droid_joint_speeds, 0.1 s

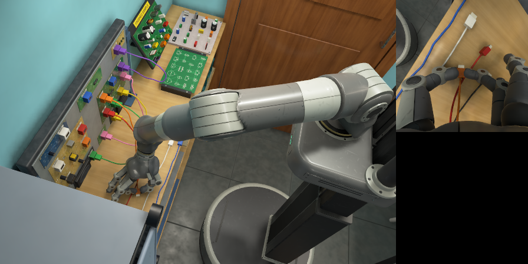R joints -39 80 -32 92 -66 -57 101, 575 222 823, 2 37 -93, 80 55 24, 9, tips 0 -19 159, 30 95 176, 0 14 161, -30 94 176. Torso joints 987. Base. Camera 342 651 1946, 8 -56 -83, -94 -31 11

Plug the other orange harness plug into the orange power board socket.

[0.00, 0.00, 0.00, 0.00, 0.00, 0.00, 0.00, 1.00, 0.000, 0.000, 0.000, 0.000, 0.000, 0.000, 0.000, 0.000, 0.000, 0.000, 0.000, 0.000, 0.000, 0.000, 0.000, 0.00]
